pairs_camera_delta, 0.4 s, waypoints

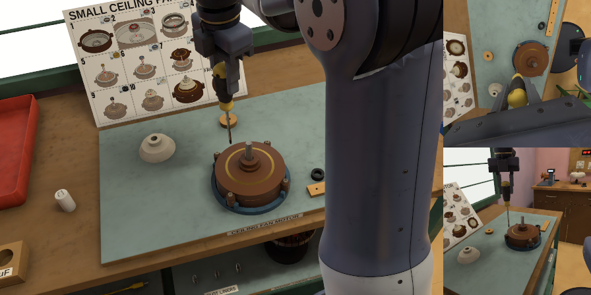R 8 -121 680, 8 67 74, 58 57 -58, 33. Base. Camera 674, -8 -68 -73

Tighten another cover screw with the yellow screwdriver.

position x=-26 y=+4 z=-1 rotation rx=-4.0 ry=-33.1 rz=-36.2 grip=-9
